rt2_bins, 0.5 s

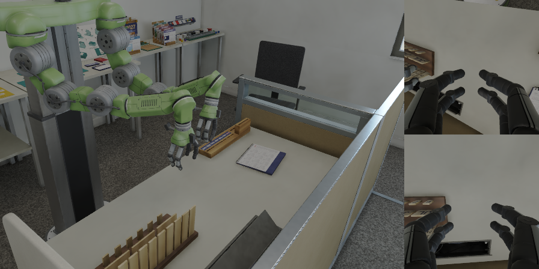R 612 19 218, -1 7 -100, 5 100 7, 70, tips 18 -43 147, 18 43 147, -18 43 147, -18 -43 147. L 584 216 217, 6 -33 -94, -13 93 -34, 24, tips 18 20 147, 18 -20 146, -18 -20 147, -18 20 147. Base. Camera 1251 -868 939, -47 74 -48, 83 55 4

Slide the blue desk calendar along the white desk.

0 128 129 128 128 128 128 114 128 128 128 128 128 128 128 128 128 128 128 128 128 129 128 128 128 128 206 128 128 128 128 128 128 128 128 128 128 128 128 140 204 124
